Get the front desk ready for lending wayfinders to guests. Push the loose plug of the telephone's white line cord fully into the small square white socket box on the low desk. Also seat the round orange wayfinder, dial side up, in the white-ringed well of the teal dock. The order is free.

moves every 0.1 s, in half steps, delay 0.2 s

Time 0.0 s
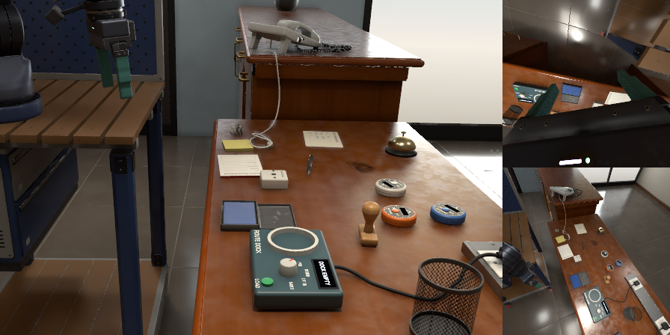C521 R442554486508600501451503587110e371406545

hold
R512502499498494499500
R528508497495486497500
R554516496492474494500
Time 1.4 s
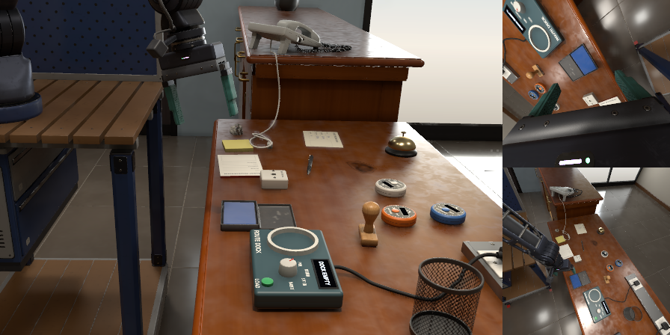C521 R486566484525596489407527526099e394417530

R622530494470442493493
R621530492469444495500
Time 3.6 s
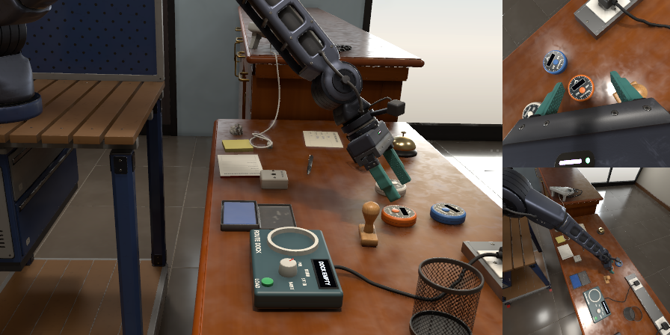C521 R577596478556578472455500411086e454468526

R512538521498498499500
R508522512
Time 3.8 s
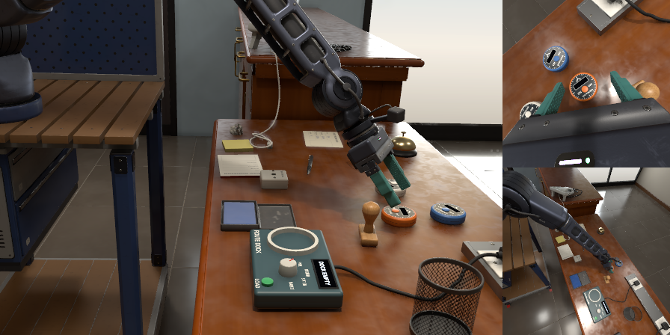C521 R578601481556578473457500410086e457470528

hold
hold
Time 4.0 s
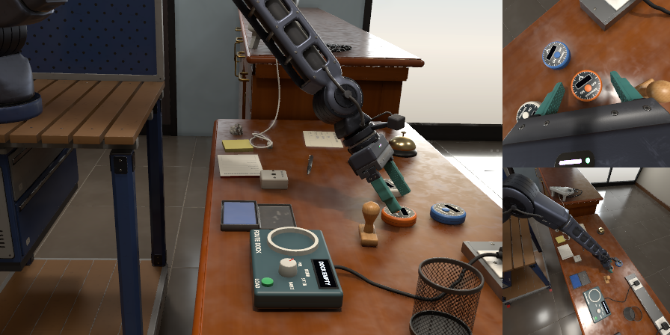C521 R579605483557578473457499410086e459473531

hold
R502512501
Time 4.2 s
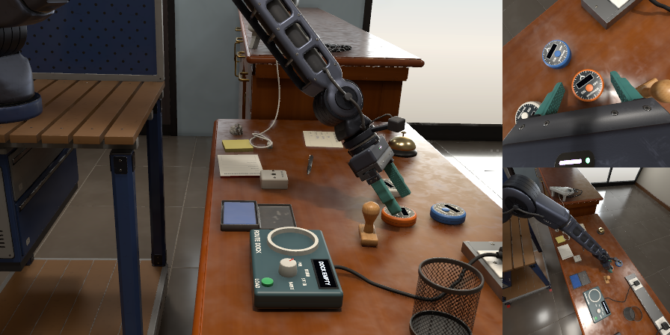C521 R580605483557578473457499410086e460474532

R504524500502498501500
R504530500
R503524497
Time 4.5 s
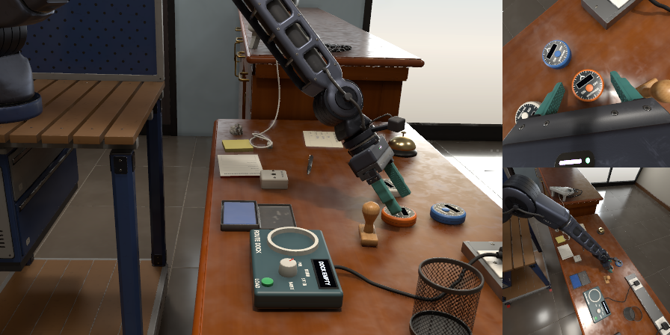C521 R580605483557578472457499410086e461475532

hold
R502506501
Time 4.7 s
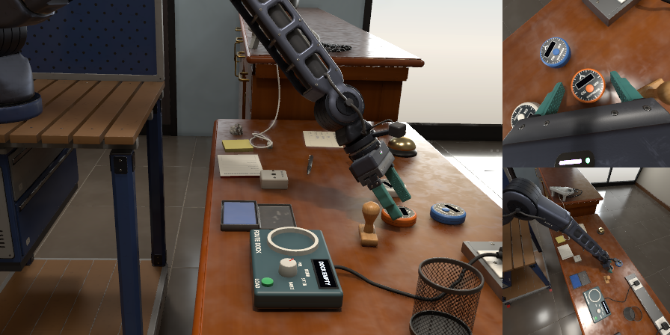C521 R580608483557578473458500409086e461477530

hold
R500500500500500500472
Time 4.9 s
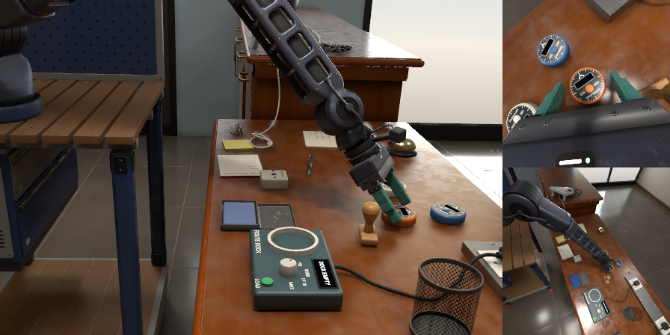C521 R581610483557578474458500409086e462478530

hold
hold
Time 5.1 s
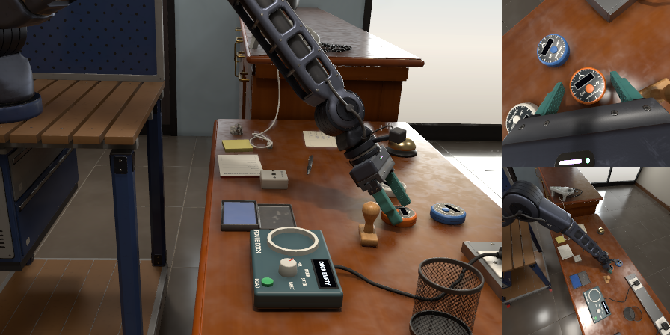C521 R581610483557578474458500409086e462478530

hold
hold
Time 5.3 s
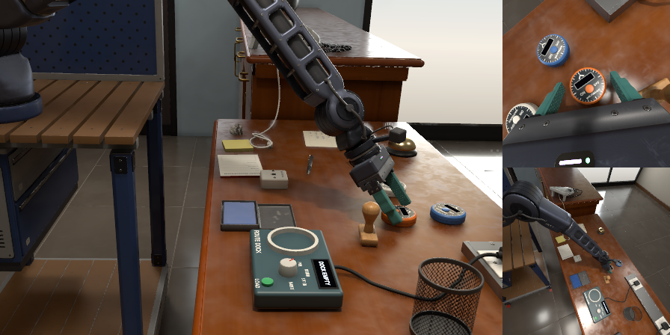C521 R581610483557578474458500409076e462478530

hold
hold
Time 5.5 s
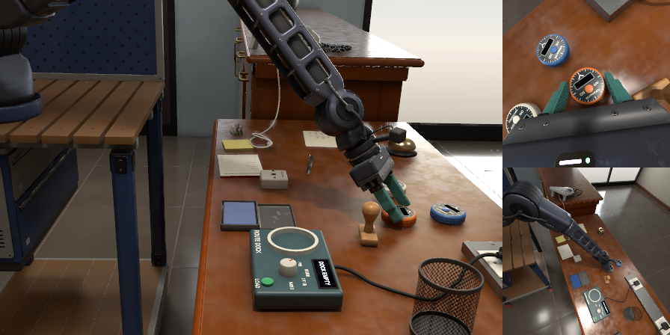C521 R581610483557578474458500409067e462478530

hold
R496474498
R494446495
R490416493e458444472
R484406491
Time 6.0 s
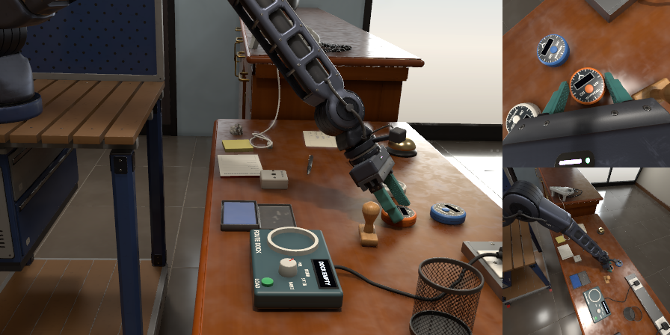C521 R580610483557578474458500409067e462478530

R472402480500502500500
R457412469500504500500
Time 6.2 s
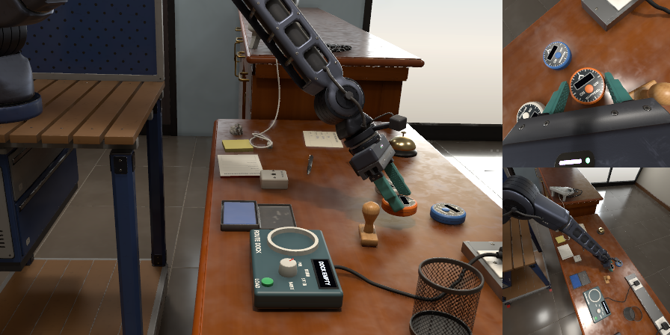C521 R580602482557578474458500409067e458473528

R436436453500508500500
R419460441500510500500
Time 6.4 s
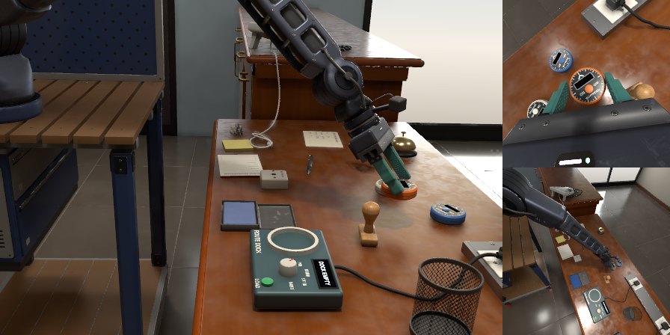C521 R578593481557578473457500409067e453466526

R407482431500512500500
R405494430502512501500
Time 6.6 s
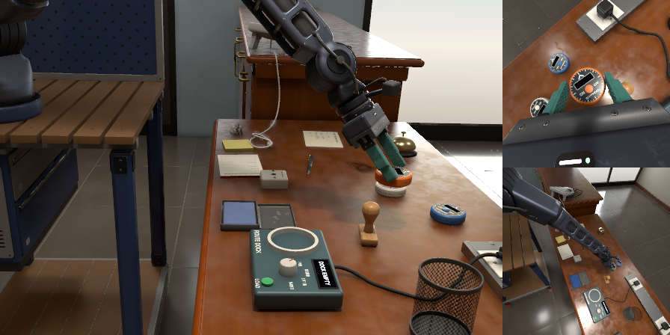C521 R572586477556578472456500410067e448460524

R404500431502512501500
R403502429500514500500
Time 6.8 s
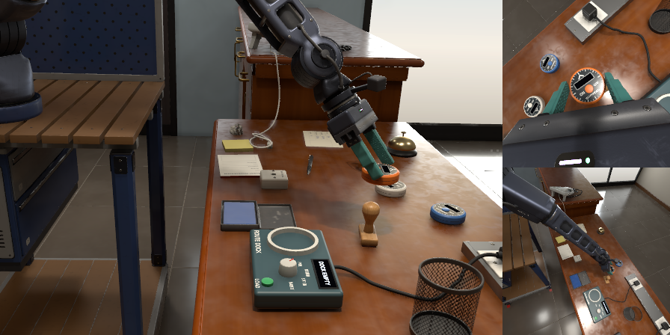C521 R564584471555578470452500412067e444455524

R404504431500512500500
R407512433499512502500
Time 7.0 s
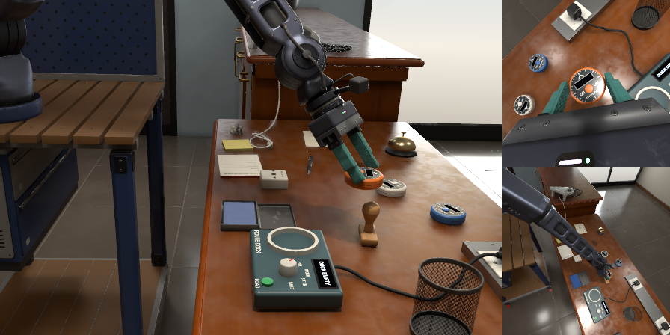C521 R555584464554578468449500414067e441452523

R417528437
R434540452500504500500
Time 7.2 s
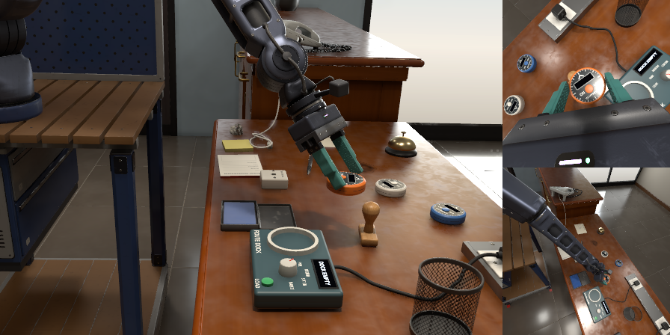C521 R546584458553578466445501416067e439450523

R451542464
R469530477
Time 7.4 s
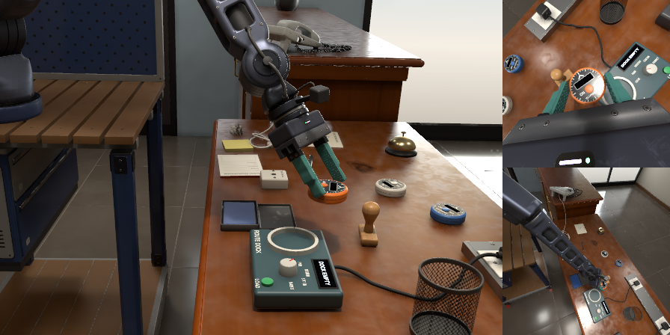C521 R538586452551578464443500418067e437449522

R484516488
hold
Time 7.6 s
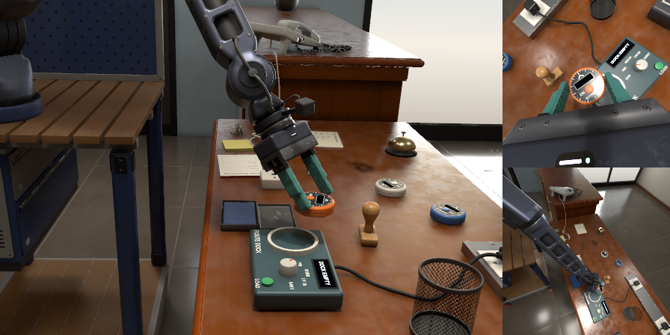C521 R532591448551578464442501418067e438450521

hold
hold
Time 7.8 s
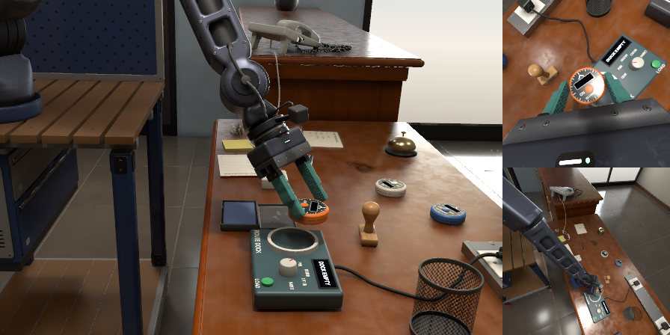C521 R530593447551578464442500418067e438451520

R486508491
R473518483e508508502
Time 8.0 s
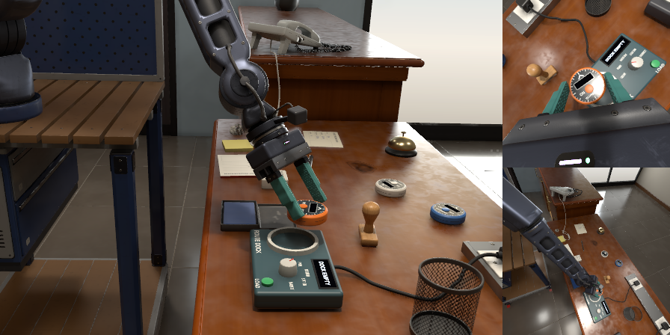C521 R530593447551578464442500418067e438451520

R465528480e513512501
R472530485e515516500
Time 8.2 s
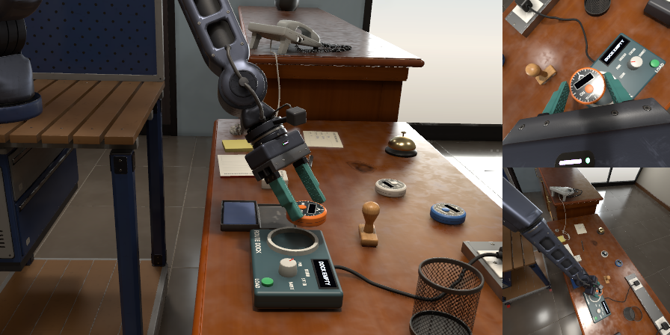C521 R529594446551578464442500418067e438451520

R483530490e515518500
R494526495e516518503
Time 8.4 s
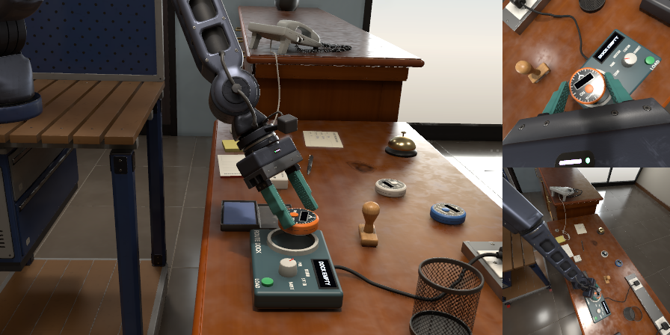C521 R526596444551578464442500418067e439452520

R500524500e517518506
R500520500e515514505
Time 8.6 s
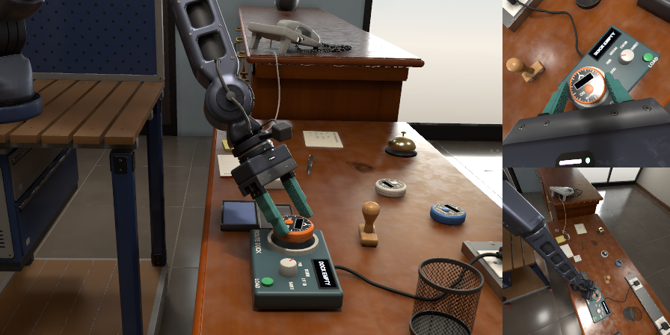C521 R524599443551578464442500418067e441454520

Re509508504
hold
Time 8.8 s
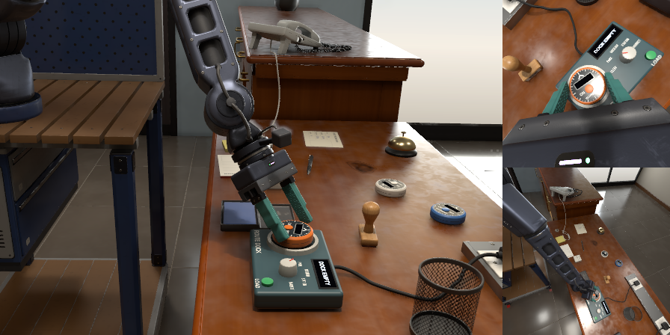C521 R524602443551578464442500418067e442455520

hold
R500502500500500500517
